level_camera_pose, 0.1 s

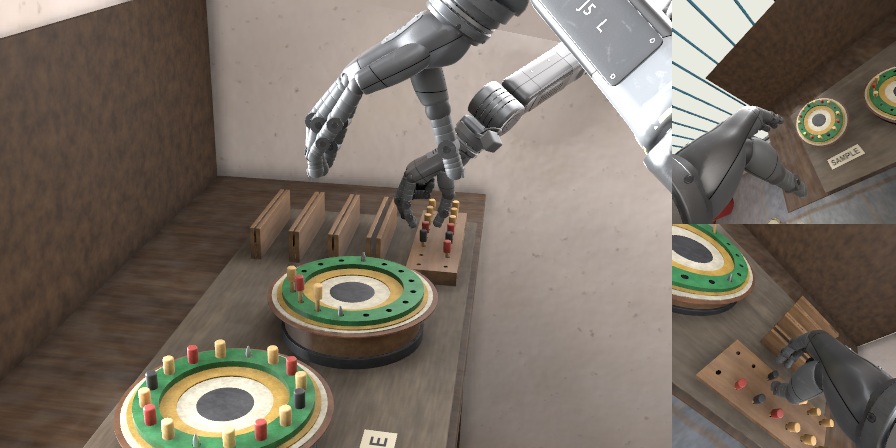R 152 531 1293, -3 100 0, -100 -3 4, 28, tips 15 25 125, 24 68 126, 6 68 125, -10 40 66, -21 39 59. L 46 226 682, 0 100 0, 98 0 -21, 96, tips 15 12 123, 21 -106 124, 4 -106 125, -13 -107 122, -28 -104 102. Base. Camera 620, 0 39 92, 100 0 0
R538633573497600500400497504028t500500500i500500500m500500500r500500500l500500500 L511556421500600500598500479096t500500500i500500500m500500500r500500500l500500500 B500500500

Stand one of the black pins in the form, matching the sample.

R539633573497600500400497504028t499500500m500501500
